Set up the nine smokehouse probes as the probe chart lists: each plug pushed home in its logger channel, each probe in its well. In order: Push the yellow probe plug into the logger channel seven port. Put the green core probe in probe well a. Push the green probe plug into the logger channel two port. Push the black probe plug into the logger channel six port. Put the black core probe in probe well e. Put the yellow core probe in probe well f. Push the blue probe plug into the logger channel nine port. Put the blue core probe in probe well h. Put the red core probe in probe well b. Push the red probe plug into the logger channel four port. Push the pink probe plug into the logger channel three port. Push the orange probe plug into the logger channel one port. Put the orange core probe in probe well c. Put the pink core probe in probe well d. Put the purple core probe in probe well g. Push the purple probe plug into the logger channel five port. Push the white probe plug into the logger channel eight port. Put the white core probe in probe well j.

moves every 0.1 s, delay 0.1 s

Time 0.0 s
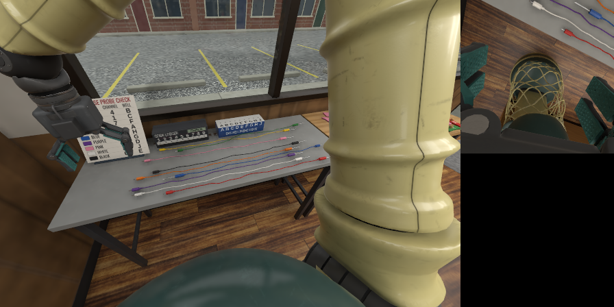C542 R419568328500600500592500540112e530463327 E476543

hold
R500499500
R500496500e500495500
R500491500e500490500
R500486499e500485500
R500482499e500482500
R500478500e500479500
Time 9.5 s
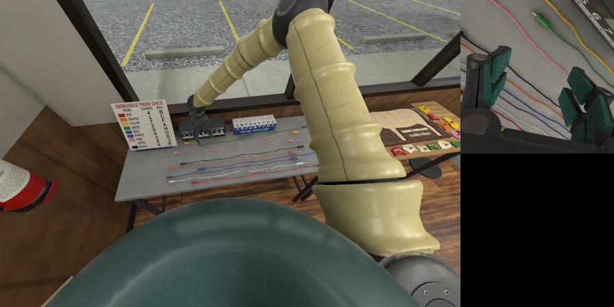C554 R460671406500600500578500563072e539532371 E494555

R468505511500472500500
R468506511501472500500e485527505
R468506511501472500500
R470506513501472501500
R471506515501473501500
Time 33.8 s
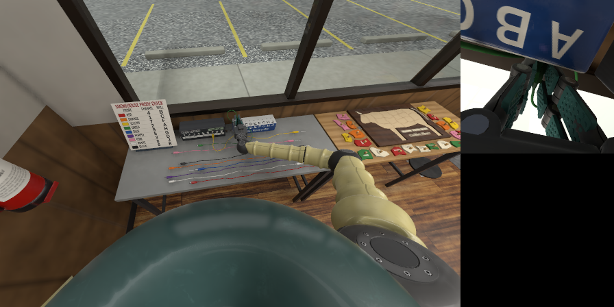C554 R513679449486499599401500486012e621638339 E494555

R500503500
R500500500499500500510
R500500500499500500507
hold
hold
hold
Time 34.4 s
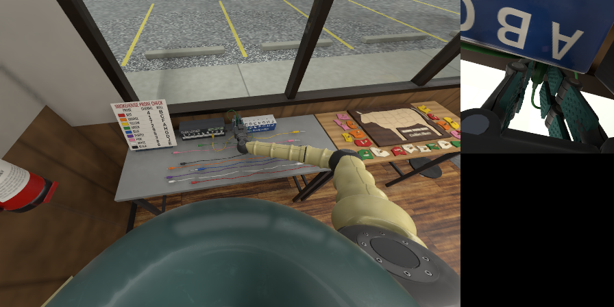C554 R513679449486500599401500486020e621637339 E494555

hold
R506489478
R513478456e530493481
R516467446e537489477
R514460447e535485480
R509458454503497504500e532484481
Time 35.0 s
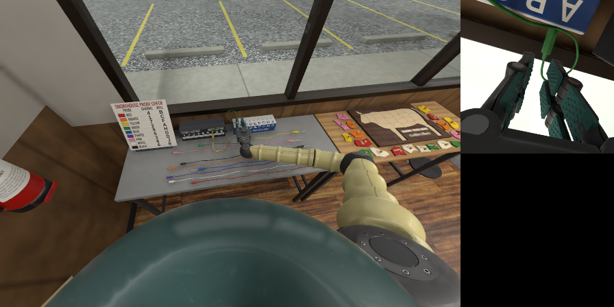C554 R518668432486501599401499486020e635632331 E494555

R504457461505493508500e529485481
R500457471507489514500e525487482
R497459479509485519500e521491482
R494468484510483522500
R491478485511482521500
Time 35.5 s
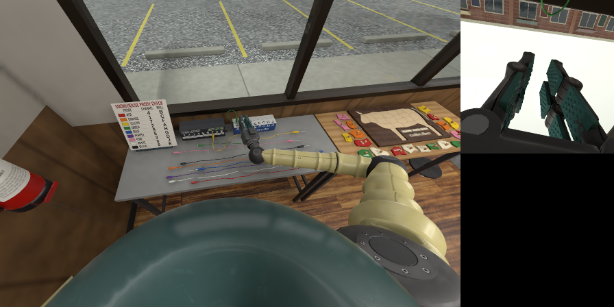C554 R519646415470485594408479467020e647626321 E494555

R489485487513480516500
R487488489516478510500
R485490490517477506500
R483492491518477502500
R482493493518478495500
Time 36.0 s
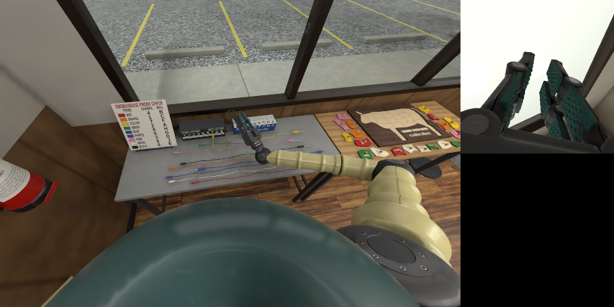C554 R513639408445455570433474430020e648625321 E494555

R481494495517480488500
R481494496517481486500
R481496496518481485500
R481499497518482484500
R481501498518483482500
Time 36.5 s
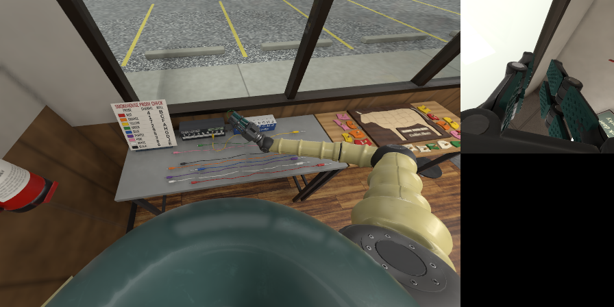C554 R504637406416454530461512409020e645612332 E494555

R481503498517484481500
R481504498517485480500
R481506499518486480500
R481506500518486480500
R481508500518486481500
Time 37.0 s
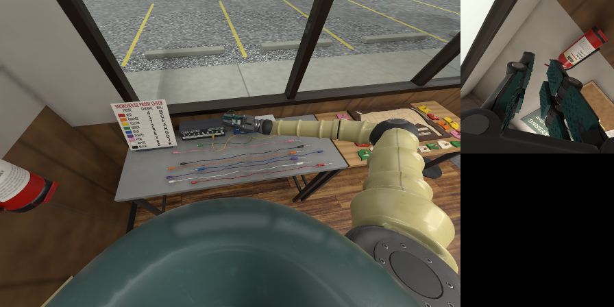C554 R494639405402482494496548412020e637593346 E494555

R481509500518486481500
R481511501519486481500
R482512501519486482500
R482514502519486482500
R482515502520487482500e463462521
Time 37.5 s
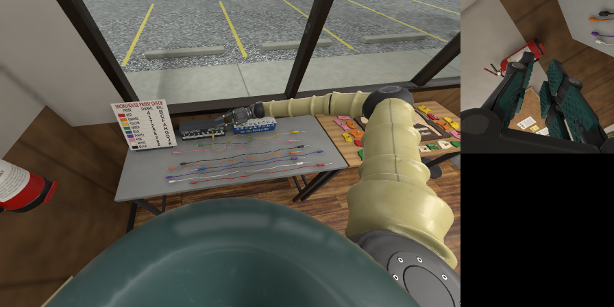C554 R485645405407521470536569437020e620573360 E494555

R482516502520487483500e461463519
R483518502519486483500e457463518
R484518503519485484500e453464517
R484520503520484485500e452470515
R484520503520483486500
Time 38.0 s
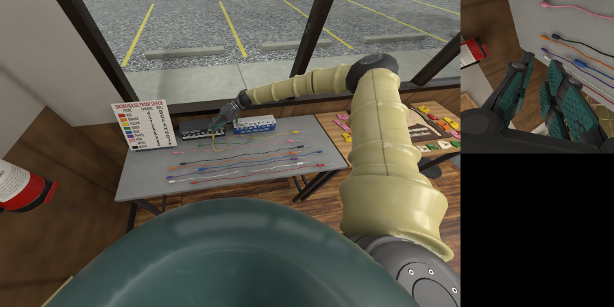C554 R476655407428558462569569477020e598556370 E494555

R484520503520483487500
R485522503519482487500
R485523504519482488500
R484524503519481489500
R485525503518480490500
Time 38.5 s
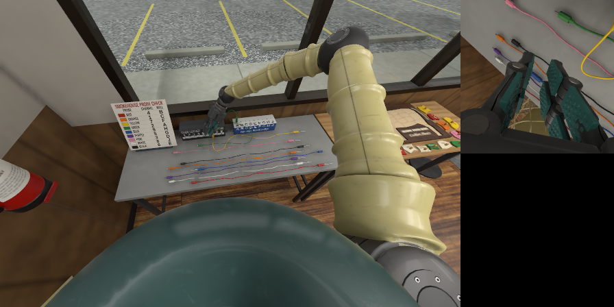C554 R469667410457584468582551525020e571545374 E494555

R486522503517479491500
R486519503516478492540
R487515502516477492540
R488514502515477492540e459492496
R489513502513476493529
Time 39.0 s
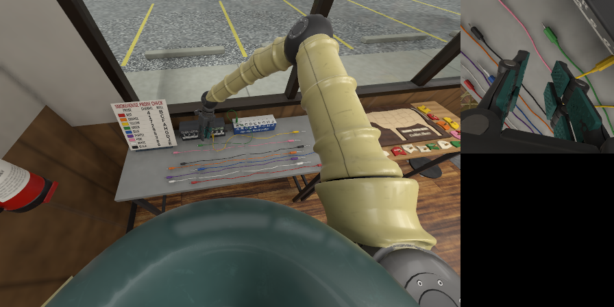C554 R462677412482597483568525569056e547540374 E494555

R491515502511475494500
R494516501510474494500
R496518500509474494500
R498521499507478495500
R500523499505485496500
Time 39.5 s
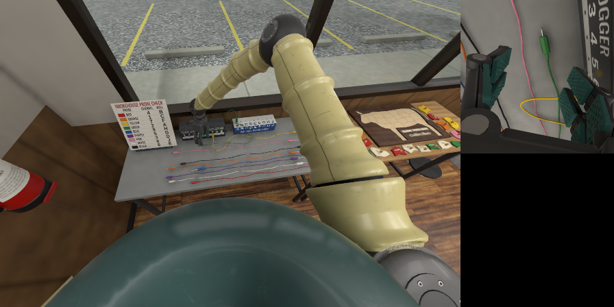C554 R458685413497600497530504595072e532542373 E494555

R500515500502492498500e493510501
R500505500e500505501
Re501500500
hold
R499499500
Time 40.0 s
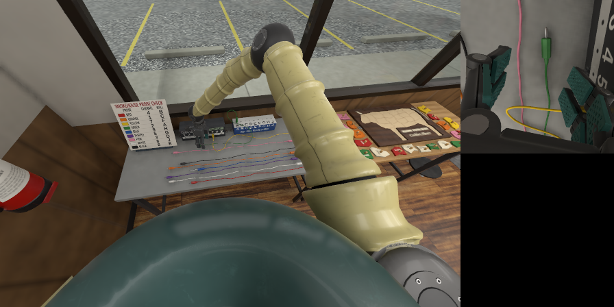C554 R458691413500600499520500598072e530545373 E494555

hold
R498500502500500500460
R497499505501500500460
R496499505500500500460
R497500502500500500469
